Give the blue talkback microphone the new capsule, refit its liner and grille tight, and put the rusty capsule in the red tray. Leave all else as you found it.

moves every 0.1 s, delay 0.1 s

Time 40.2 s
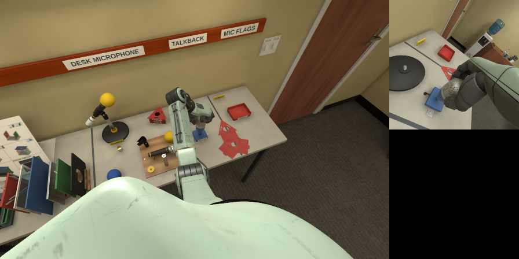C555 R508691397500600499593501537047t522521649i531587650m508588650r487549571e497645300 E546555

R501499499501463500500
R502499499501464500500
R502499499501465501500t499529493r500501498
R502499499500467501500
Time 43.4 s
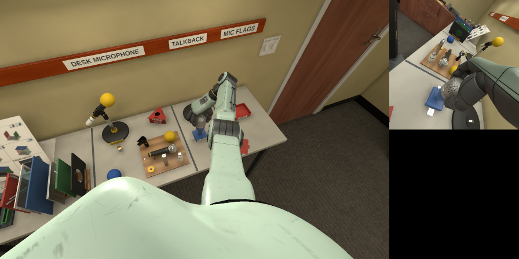C555 R508691397500600501403500476051t522521649i532590650m508591651r486552567e523618326 E546555

R501500501500510500500t500497500i500501500m500502500
R501500500500518500500t499495500i499505500m500506500r500499503
R501500499500521500500t499494500i499508500m500507500r500499506
R500500499500521500500t498496500i498507500m500505500r500499506
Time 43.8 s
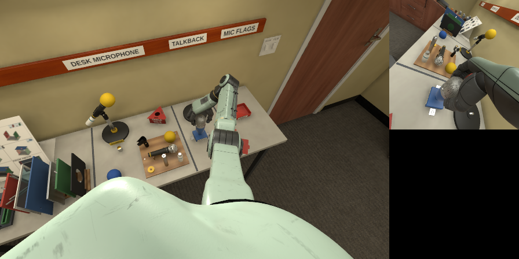C555 R509691398500600500400500495059t521517649i532594650m508595650r487551569e523625321 E546555

R499500500500523500500i499503500r500499507
R499500500500527500500i500499500r500499506
R500501499500531500500r500498505
R501501499500534500500i500499500
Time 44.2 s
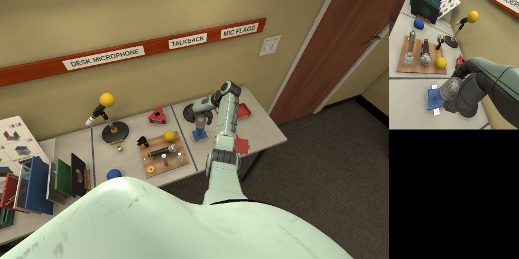C555 R509691397501600500408501540065t520514649i531598650m508598650r487549578e521641306 E546555

R500500499500535500500r500499502
R499500500500536500500
R499500500501536500500
R500500500501534500500
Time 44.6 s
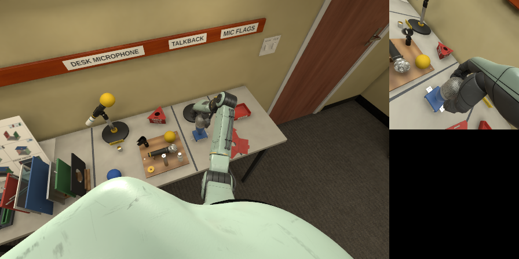C555 R509691397500600500443500582065t520514649i531598650m508598650r487548580e516651292 E546555

R500500500500532500500
R499501500500532500500
R499501500500532499500
R500501500500532499500
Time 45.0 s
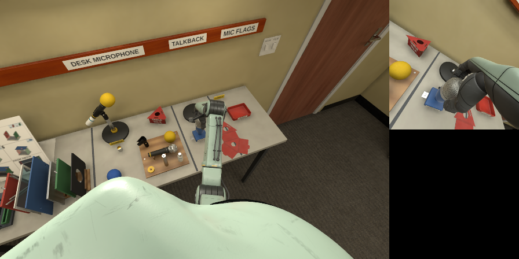C555 R508691397499600500484500599065t520514649i531598650m508598650r487548580e512655286 E546555

R500500500500532499500
R499500500500532499500
R499500501500531499500
R500501501499531500500
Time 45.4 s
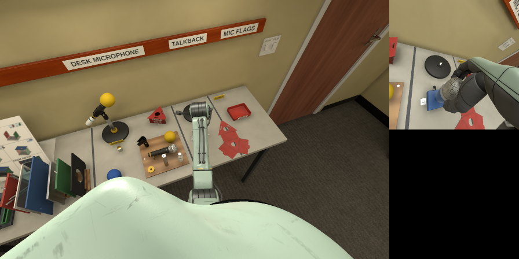C555 R508691397500600501539499592065t520514649i531598650m508598650r487548580e506656284 E546555

R500501500499533500500
R500501500499535499500m500499500
R499500501499535499500
R499500500499536499500
